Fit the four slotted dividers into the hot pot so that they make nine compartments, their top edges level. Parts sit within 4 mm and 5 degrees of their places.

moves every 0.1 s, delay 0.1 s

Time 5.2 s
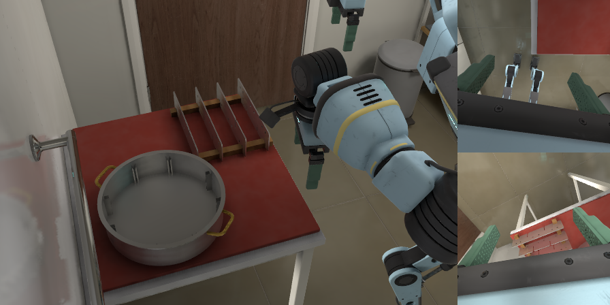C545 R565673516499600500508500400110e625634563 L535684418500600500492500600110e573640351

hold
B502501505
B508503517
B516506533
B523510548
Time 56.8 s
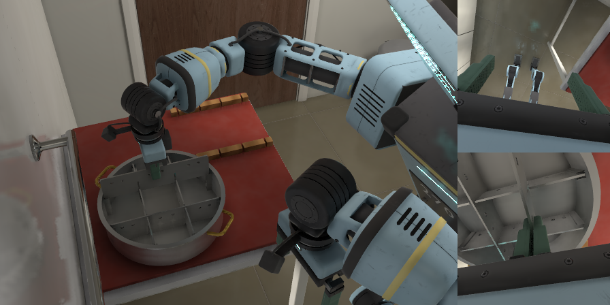C545 R454727447500600500470500595003e514670495 L527684353500600500454500589110e588640307

R500520500
R500521500
R500520500e498500497
R500516500
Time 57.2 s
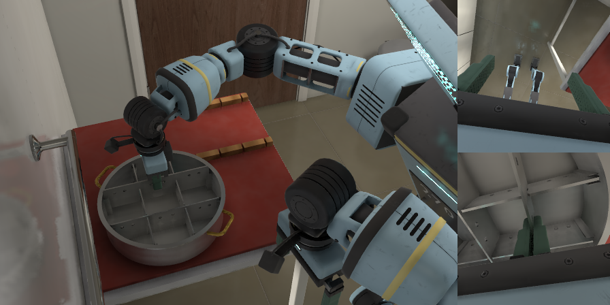C545 R454736447500600501469500595003e514671495 L527684353500600500454500589110e588640307

R500509500
R500505500
hold
hold
R501502500500500500512
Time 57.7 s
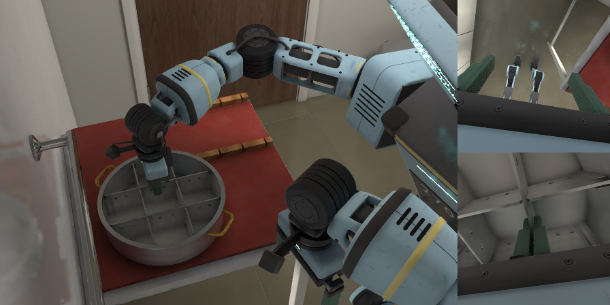C545 R454738447500600501470499595003e513671494 L527684353500600500454500589110e588640307

hold
hold
hold
R500493501500500500520
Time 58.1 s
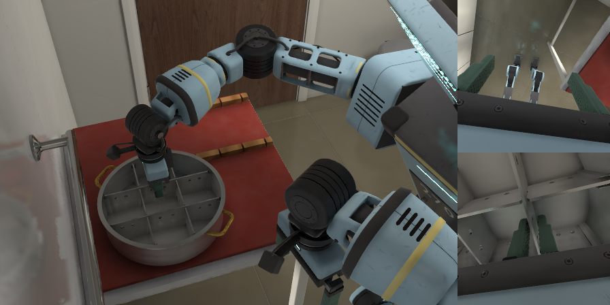C545 R454739447501600501470499595015e513671494 L527684353500600500454500589110e588640307

R499483500
R500470500500500500523
R502459500
R508455501500500500540e505486507
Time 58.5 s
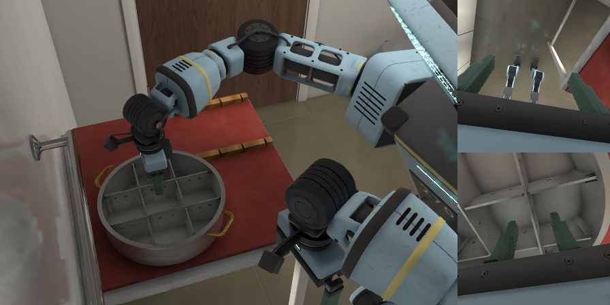C545 R454727447501600501470500595052e514666495 L527684353500600500454500589110e588640307

R515454502500500500540
R521456503500500500540
R525460503500500500530
R525468502
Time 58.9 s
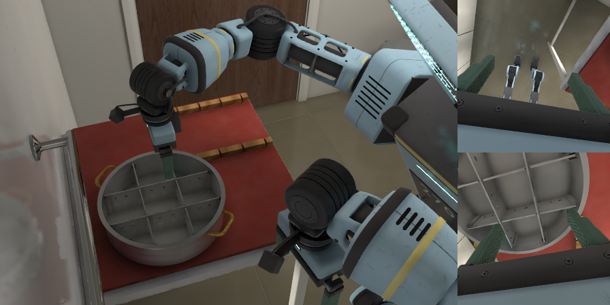C545 R463708448500600500470500595109e518660501 L527684353500600500454500589110e588640307

R520477502
R513486502
hold
hold
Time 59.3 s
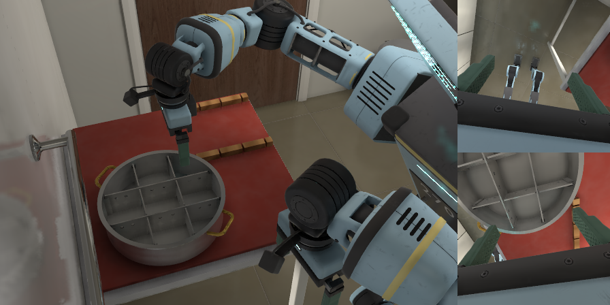C545 R469701449500600500470500595110e521658505 L527684353500600500454500589110e588640307

hold
R500500500
hold
hold
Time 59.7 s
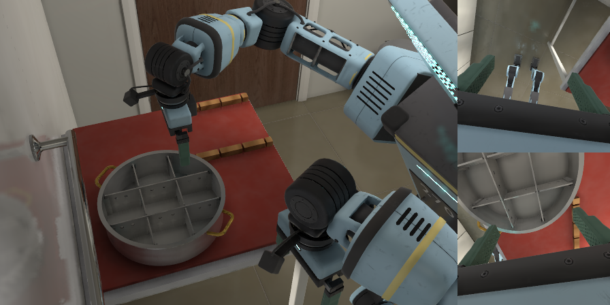C545 R469701449500600500470500595110e521658504 L527684353500600500454500589110e588640307

hold
hold
hold
hold
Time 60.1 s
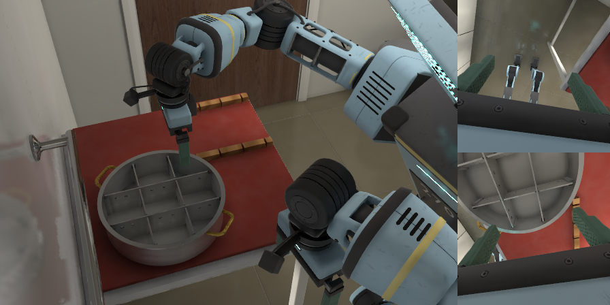C545 R469701449500600500470500595110e521658504 L527684353500600500454500589110e588640307

hold
hold
hold
hold
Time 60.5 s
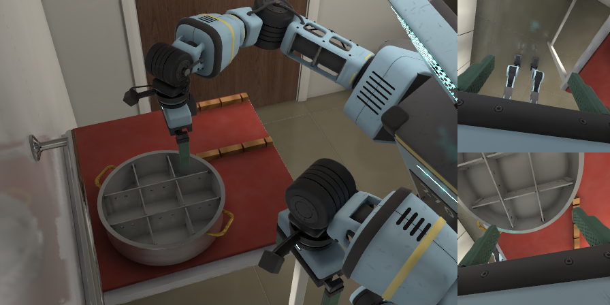C545 R469701449500600500470500595110e521658504 L527684353500600500454500589110e588640307

done
